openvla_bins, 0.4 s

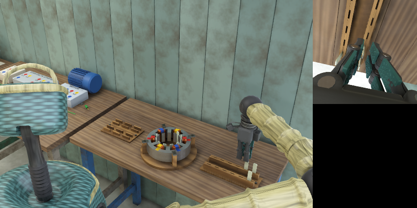R 364 211 1434, 1 87 50, 57 -41 71, 16. Camera 1007, -1 -87 -50

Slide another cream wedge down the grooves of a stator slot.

129 135 131 128 127 128 36
